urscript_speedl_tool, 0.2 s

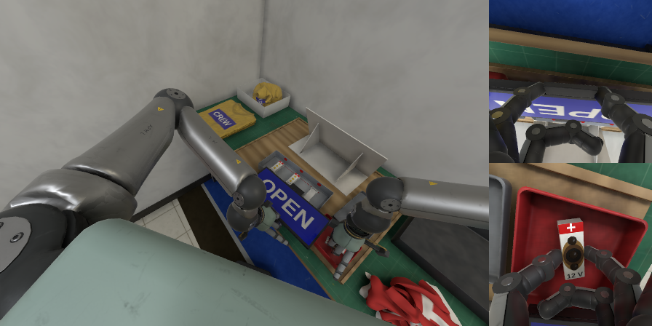R 325 627 123, 8 99 -7, -58 -1 -81, 20, tips 0 -17 144, 23 104 128, 0 20 149, -23 -22 97. L 93 591 213, 42 85 31, -64 3 77, 56, tips 0 37 145, 23 -104 128, 0 -36 148, -23 22 97. Base. Camera 664, 0 79 61, 100 0 0

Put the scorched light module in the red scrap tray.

speedl(in_tool([0.000, 0.000, 0.000, 0.00, 0.00, 0.00]), a=5) # right
rq_move(175) # right
set_thumb([0.000, -0.066, 0.006]) # right
set_index([0.000, 0.000, 0.000]) # right
set_middle([0.000, 0.066, 0.011]) # right
set_ring([0.000, 0.000, 0.000]) # right
speedl(in_tool([0.000, 0.000, 0.000, 0.00, 0.00, 0.00]), a=5) # left
rq_move(172) # left
set_thumb([0.000, 0.000, 0.000]) # left
set_index([0.000, 0.000, 0.000]) # left
set_middle([0.000, 0.000, 0.000]) # left
set_ring([0.000, 0.000, 0.000]) # left
set_base([0.000, 0.000, 0.00])
